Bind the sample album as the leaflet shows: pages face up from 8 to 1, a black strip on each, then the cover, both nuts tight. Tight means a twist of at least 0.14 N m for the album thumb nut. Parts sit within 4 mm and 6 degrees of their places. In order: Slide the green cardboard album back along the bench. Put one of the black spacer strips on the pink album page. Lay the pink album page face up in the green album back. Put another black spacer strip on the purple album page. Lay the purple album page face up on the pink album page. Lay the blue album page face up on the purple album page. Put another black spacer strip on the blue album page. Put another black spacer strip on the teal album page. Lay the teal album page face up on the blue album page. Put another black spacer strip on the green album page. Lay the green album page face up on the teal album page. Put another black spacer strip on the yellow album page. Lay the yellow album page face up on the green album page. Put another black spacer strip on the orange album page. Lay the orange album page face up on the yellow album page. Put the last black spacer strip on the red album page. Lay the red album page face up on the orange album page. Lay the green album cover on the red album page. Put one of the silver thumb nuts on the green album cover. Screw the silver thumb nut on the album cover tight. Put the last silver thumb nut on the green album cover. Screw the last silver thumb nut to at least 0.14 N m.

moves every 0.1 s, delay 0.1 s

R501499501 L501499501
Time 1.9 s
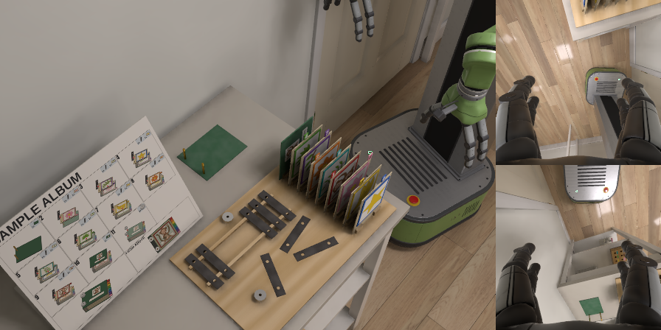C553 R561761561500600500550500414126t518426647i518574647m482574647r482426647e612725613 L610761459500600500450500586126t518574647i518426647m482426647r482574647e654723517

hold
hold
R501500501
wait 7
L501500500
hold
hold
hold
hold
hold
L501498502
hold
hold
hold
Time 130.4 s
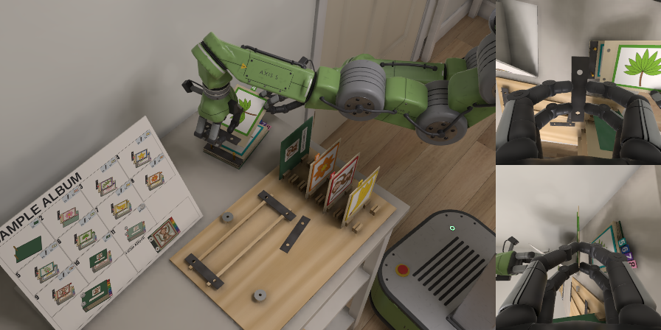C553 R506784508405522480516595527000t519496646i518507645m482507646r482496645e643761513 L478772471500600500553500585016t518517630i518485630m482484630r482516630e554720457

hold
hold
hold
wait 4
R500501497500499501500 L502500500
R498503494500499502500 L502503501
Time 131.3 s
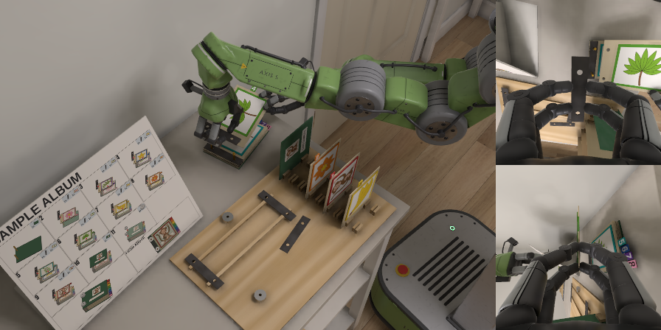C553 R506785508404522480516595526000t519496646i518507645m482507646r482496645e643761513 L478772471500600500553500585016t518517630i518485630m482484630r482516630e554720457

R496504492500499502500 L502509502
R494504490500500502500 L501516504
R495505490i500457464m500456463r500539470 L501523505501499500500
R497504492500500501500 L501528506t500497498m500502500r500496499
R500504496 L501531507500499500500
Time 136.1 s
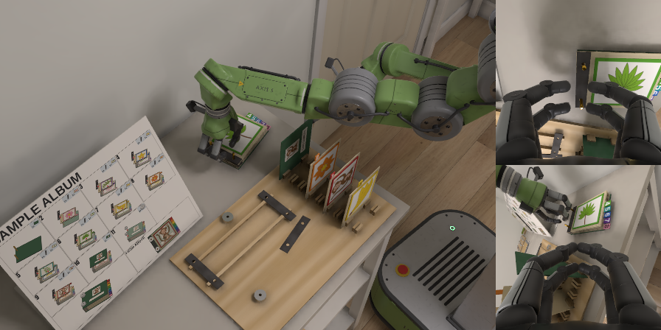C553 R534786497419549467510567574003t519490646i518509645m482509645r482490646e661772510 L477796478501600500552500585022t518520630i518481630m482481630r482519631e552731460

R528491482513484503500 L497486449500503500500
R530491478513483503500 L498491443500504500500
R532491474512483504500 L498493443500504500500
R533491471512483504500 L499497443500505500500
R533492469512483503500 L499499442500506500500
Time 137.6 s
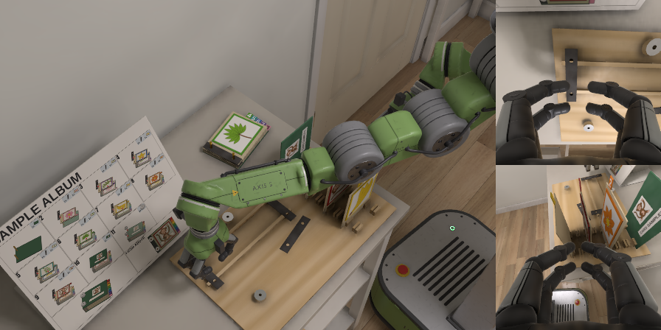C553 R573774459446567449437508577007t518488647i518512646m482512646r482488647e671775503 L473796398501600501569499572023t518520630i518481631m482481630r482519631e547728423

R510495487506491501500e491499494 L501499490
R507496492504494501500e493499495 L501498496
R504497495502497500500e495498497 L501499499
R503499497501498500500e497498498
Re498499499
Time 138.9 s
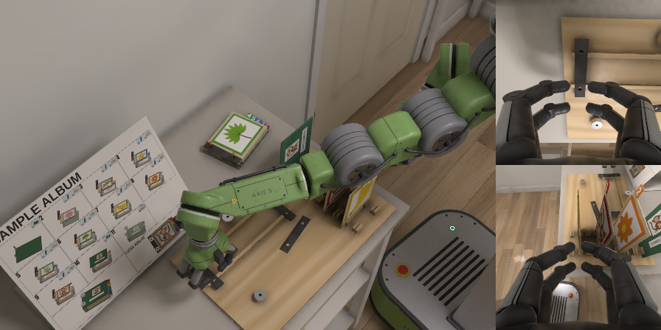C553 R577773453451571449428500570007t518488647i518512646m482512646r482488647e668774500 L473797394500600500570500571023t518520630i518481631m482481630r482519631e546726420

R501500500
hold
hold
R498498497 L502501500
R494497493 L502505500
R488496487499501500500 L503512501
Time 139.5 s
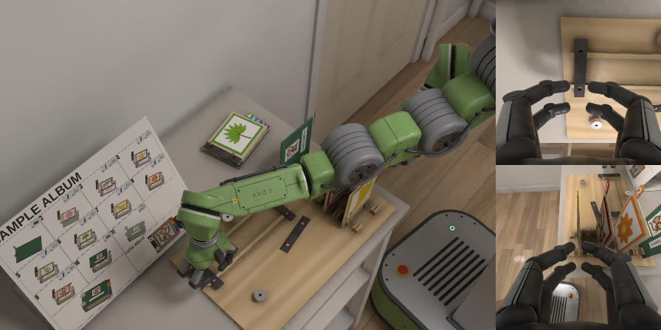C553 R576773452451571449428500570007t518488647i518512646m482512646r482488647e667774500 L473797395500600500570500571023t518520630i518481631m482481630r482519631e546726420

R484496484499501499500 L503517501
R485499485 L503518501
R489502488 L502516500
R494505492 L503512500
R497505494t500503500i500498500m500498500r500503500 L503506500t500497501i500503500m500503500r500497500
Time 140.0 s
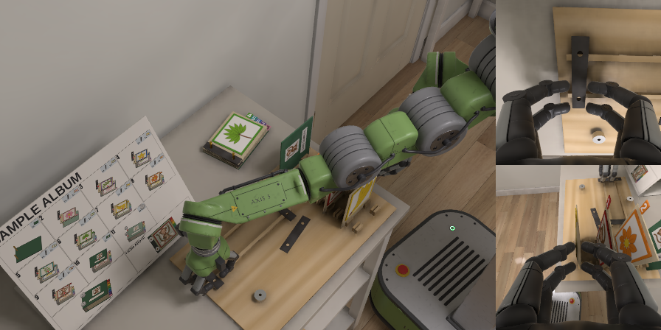C553 R568773445452571449429502570007t518488647i518512646m482512646r482488647e660771497 L473807395500600500570500571023t518520630i518481631m482481630r482519631e545727420

R499504497t500505500i500496500m500496500r500505500 L503503501t500495501i500505500m500505500r500495500
R500501498t500505500i500495500r500505500 Li500505500r500495500
Rt500505500i500495500m500496500r500506500 Lt500501500i500501500m500502500r500498500
Rt500500499i500495500m500501500 L502500500t500499498i500504498m500503498r500497498
Rt500512493i500483491m500482491r500517490 Lt500498497i500506496m500505497r500495497
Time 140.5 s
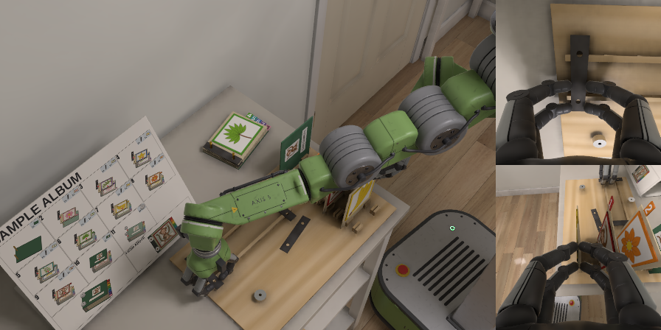C553 R567774444451571449429502570000t518493647i518508647m482509647r482493647e660771496 L473808395500600500570500571017t518517631i518484631m482484631r482516631e545727420

Rt500525485i500467477m500466477r500533477 Li500505497
Rt500533477i500457464m500456465r500542463 Lt500498499i500504498m500504498
R502497500i500459465m500458466r500541465
R502493501t500531478m500458467 L503499501
R503487502r500540466 L503497501
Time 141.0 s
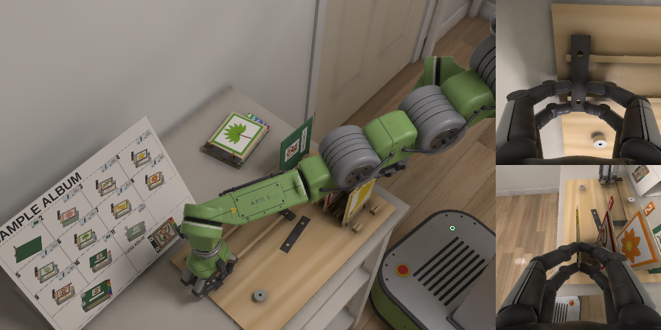C553 R567774444451571449429502570000t518495645i518506646m482507645r482496645e660771496 L473808395500600500570500571016t518517630i518485630m482484630r482516630e544727420

R505483504 L503493501
R513484512 L503484502
R522489521 L504476505
R530493529 L507471517501498500500
R532496533 L510469530501496500500
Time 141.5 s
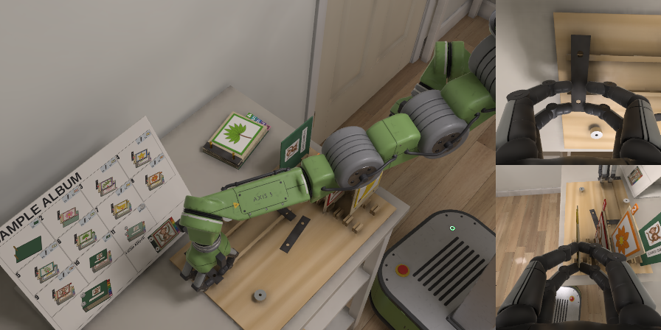C553 R573767450451571449429502570000t518495645i518506646m482507645r482496645e661771498 L473801396500600500570500572016t518517630i518485630m482484630r482516630e547729421

R531499535499500500500 L513469540500495500500
R528500536498501499500 L513469545500495500500
R520502538496503499500 L511472547501495499500e510501522
R510503540494505499500 L509474547501495498500
R499505544491508498500 L506477549501495499500
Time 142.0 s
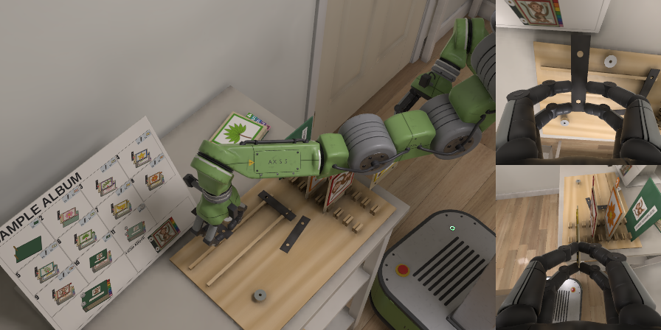C553 R586767469450568447431505572000t518495645i518506646m482507645r482496645e673776505 L479786417499600500563501577016t518517630i518485630m482484630r482516630e555733431

R490506546489510498500 L505479550501496499500
R484507548488512498500 L503482553501496499500
R482508549487513498500 L500483553500497499500
R481508549486513499500 L499485553500497499500
R481507548486513499500 L498486551501497499500
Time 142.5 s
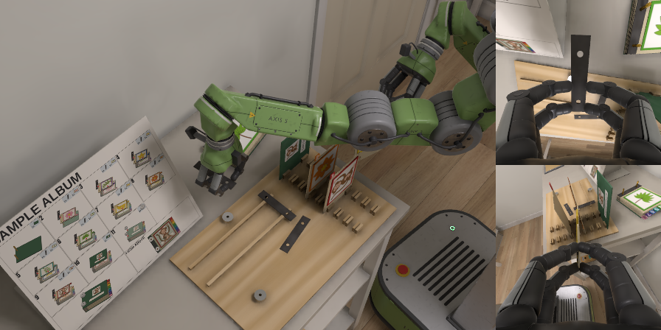C553 R578771496441557443448526581000t518495645i518506646m482507645r482496645e677777512 L480776446499600500558501582016t518517630i518485630m482484630r482516630e557727446

R479507545486513499500 L498488547501497500500
R478507541487513498500 L498490541501498500500e493492519
R477507535487513498500 L498492534501498500500
R475507529486514499500 L498494528501498500500
R472507522486514499500 L499494520
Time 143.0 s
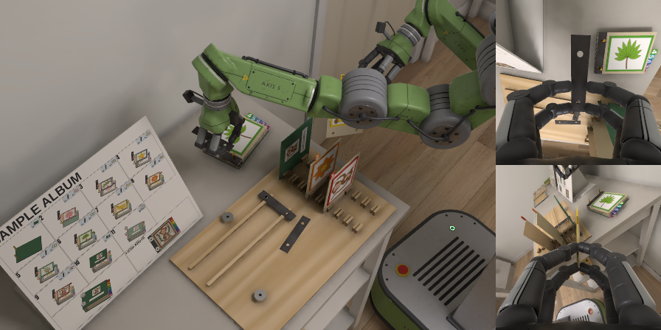C553 R566774516430545445467548581000t518495645i518506646m482507645r482496645e673776518 L478772467500600500554500584016t518517630i518485630m482484630r482516630e554722455

R471507515486513499500 L500497512500499500500
R469506507487513498500 L501498507
R466506500487514498500 L501499503
R464506494486514499500t500530479i500458465r500540467
R463506490486513499500
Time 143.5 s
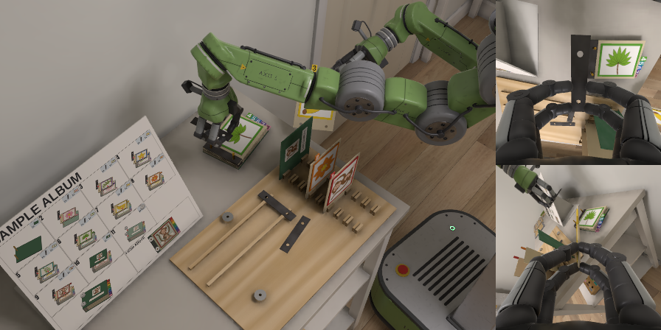C553 R548778521419535452487569572000t518495645i518506646m482507645r482496645e667774519 L478771470500600500553500585016t518517630i518485630m482484630r482516630e553721457

R463506487486513499500
R462506486486513498500 L502498500
R462506485486514498500
R462505485486514499500
R463505485487513499500
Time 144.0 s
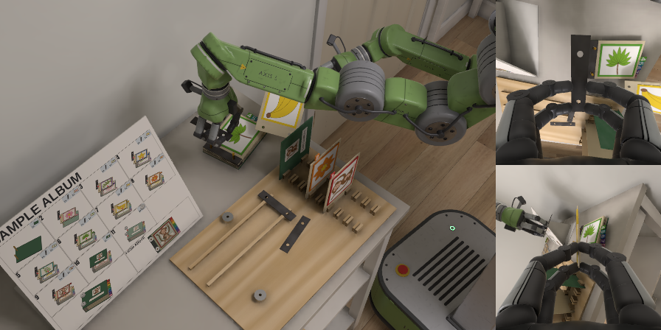C553 R530781516411527463503583555000t518495645i518506646m482507645r482496645e660772518 L478771470500600500553500585016t518517630i518485630m482484630r482516630e553721457

R464505485487512499500
R467504486488512499500
R471504487489511499500
R476502488491509499500
R481501489493507499500
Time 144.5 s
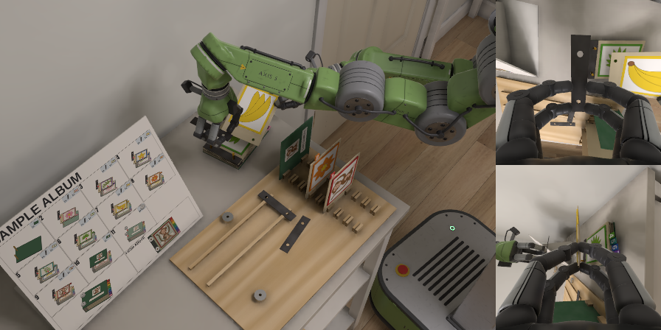C553 R511784510405522477514594532000t518495645i518506646m482507645r482496645e647765514 L478771470500600500553500585016t518517630i518485630m482484630r482516630e553721457

R487500492495505499500
R492500494497503500500
R496500496498501500500
Lt500499501r500495497
hold
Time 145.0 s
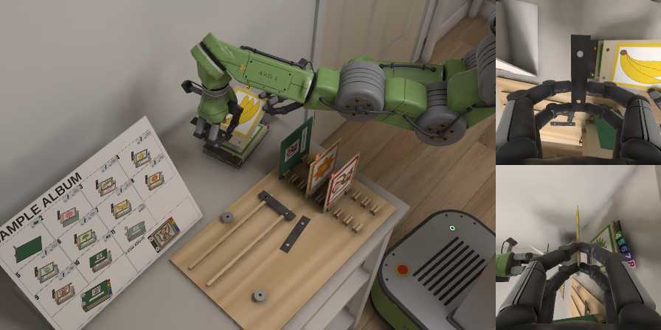C553 R506785508405522480516595526000t518495645i518506646m482507645r482496645e643762513 L478771470500600500553500585016t518517630i518485630m482484630r482516630e553721457

R502499499500501500500
Ri500458464m500459468
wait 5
R502498500
R502497500
hold
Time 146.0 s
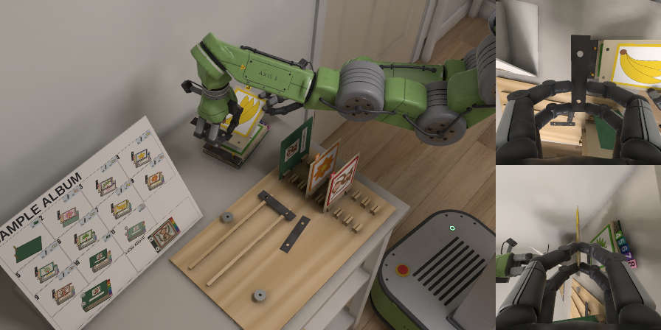C553 R506785508404522481517595526000t518495645i518506645m482507645r482496645e643762512 L478771470500600500553500585016t518517630i518485630m482484630r482516630e553721456

hold
hold
R500500496500499502500 L502500500
R498502493500498503500 L502503501
R496504491501499504500e491489498 L501510502
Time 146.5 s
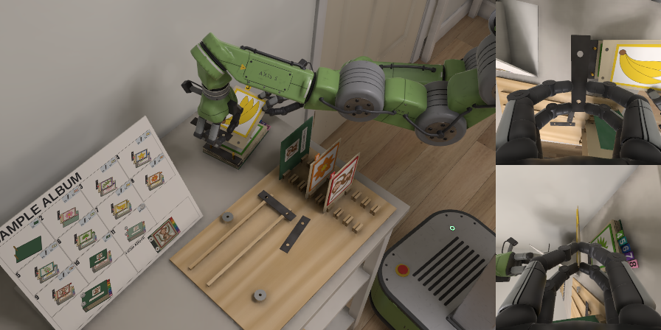C553 R505785507404521480515595526000t518495645i518506645m482507645r482496645e642762512 L478771470500600500553500585016t518517630i518485630m482484630r482516630e553721457

R495504490501499504500 L501516504
R497505491 L501524505500499500500
R499505493500500500500 L502530507
R500504496e496496499 L501532507e499519504
R501504498e494495499 L501530508
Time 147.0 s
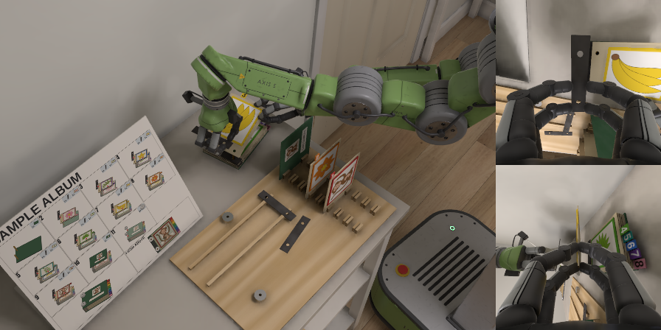C553 R503788503404518479512596527000t518495645i518506645m482507645r482496645e639758511 L478783473501600500552499585016t518517631i518485630m482484630r482516630e553725458

R502506500 L501526507
R502506500i500458463r500540468 L501520505
R502507500 L501513502
R502507499 L502506501
R502505499
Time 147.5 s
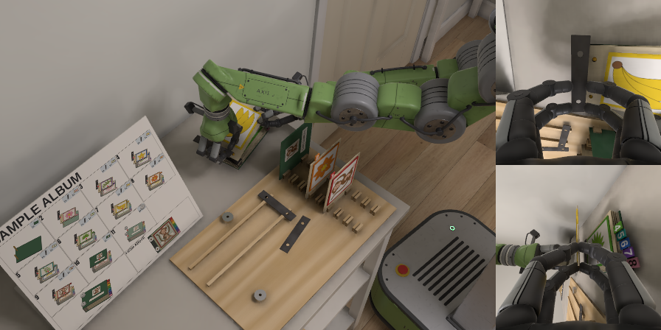C553 R502792503404517479511596527000t519495645i518506645m482506645r482496645e637756511 L477795476501600500552499585016t518517631i518485630m482484630r482516630e553731459

R502502500
hold
hold
hold
R502499500t500523485i500465474m500467478r500533477 L503500501
R502500500t500508496i500486493m500487494r500512494 L505501503
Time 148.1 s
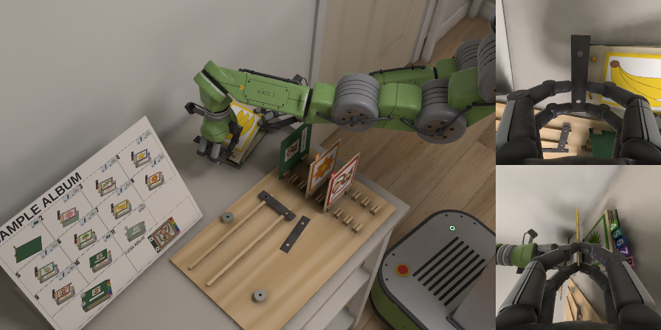C553 R502793503404518479512596527000t519495645i518506645m482506645r482496645e635755511 L477795476500600501552499585016t518517631i518485630m482484630r482516630e553732459

R502500501t500499500i500500501m500500501r500500501 L509504505
R502500501t500499500i500501500m500501500r500499500 L512505507501499500500
Rt500499499i500501499m500502499r500500499 L512506508
Rt500499499i500501499m500502499r500499499 L511506507t500498499m500504499r500494496
R502499499501500498500t500495500i500505499m500506500r500494499 L507507504
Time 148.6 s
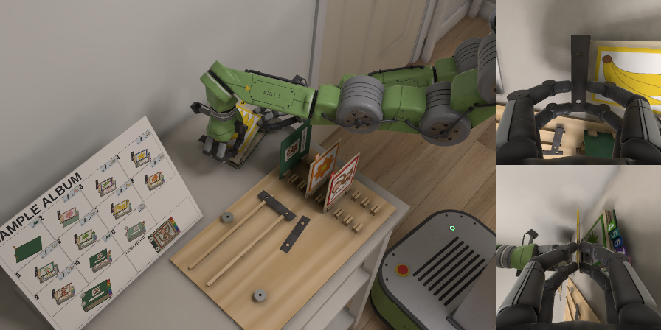C553 R502794503404518479512596527001t519492645i518509646m482509645r482492646e635755511 L481798479500600501552499586016t518517631i518485630m482484630r482516630e557735460

R502500499501501496500t500492501i500508500m500508501r500490500 L504506501
R502500500502501494500i500508500m500506501 L502505500500500501500
R503500500502502492500t500496501i500504501r500495501 L502504500
R503500500503502491500e502501497 L501502500
R503500500503503490500 L501502500
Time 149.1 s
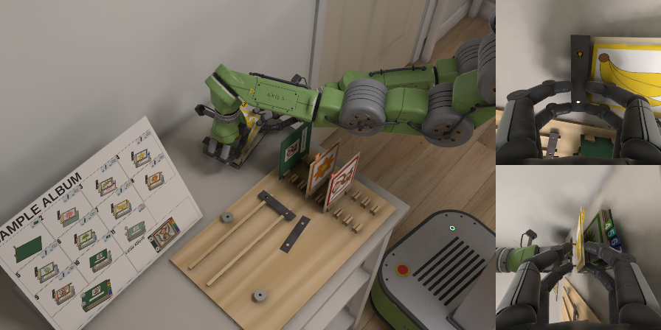C553 R503795503406527481521593529017t519484646i518518646m482516646r482483646e636756510 L482801480500600501552499586016t518516630i518484631m482484630r482516630e558737460

R504502501503503487500 L502503499
R506501503504504486500 L502503500
R514501505503504490500 L501503500
R521496506502502495500 L501503500
R524488505502499499500 L502503500
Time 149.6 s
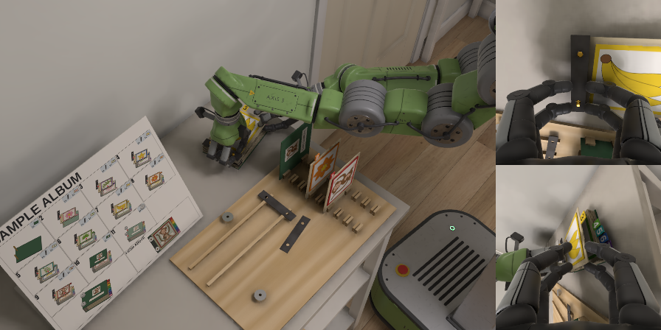C553 R505797504411544488539586532017t519484647i518517647m482516646r482483647e638757509 L482803480500600501552499586016t518516630i518484631m482484630r482516630e558738460

R521479502503496501500t500503500i500496500m500498500r500503500 L502502500
R520483498507491502500t500504500i500495500m500496500r500505500 L502502500
R519488495510487502500r500505500 L501501499t500499500i500503499m500503499r500496498
R519492493512484503500t500509497i500487495m500488496r500513495 Lt500499500i500501500m500501500r500499500
R519491493512484504500t500501500i500499500m500498500r500501500 L501498500t500501500i500499500m500499500r500501500
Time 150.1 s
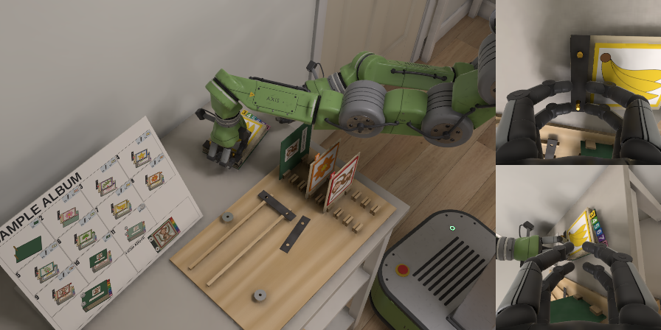C553 R516791504413546483535582545010t519487647i518513647m482514646r482487647e648765510 L482805480500600501552499586016t518516630i518484631m482484630r482516630e558738460

R519493493513484504500m500501501r500498501 L502492500t500502500i500498500m500498500r500502500
R519492493513484503500 L503486499t500503500i500497500m500497500r500503500
R519492494512483503500 L505480493i500497500
R520492494512483503500 L509479485500501500500
R520491492512484503500 L516485471500502500500
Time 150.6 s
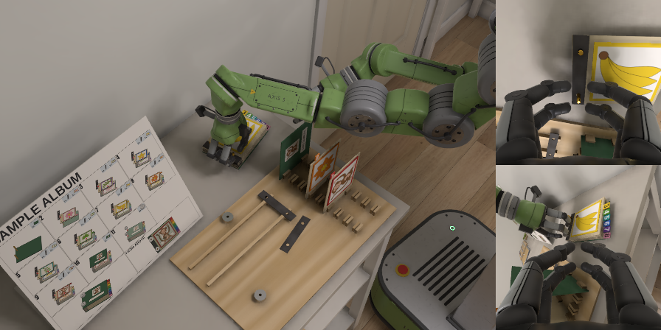C553 R526787501417547469515571569007t519488647i518512647m482511646r482488646e654769511 L483800479499600501552499586021t518519630i518482631m482481630r482518630e559737459

R522491489513484503500 L522493458500503499500e521512481
R524489486513484503500 L527498450499504499500e523517478
R527488483512484503500 L529499449499505499500
R529486479512484503500 L531501452499506499500
R532487476512484503500 L532501458500507499500
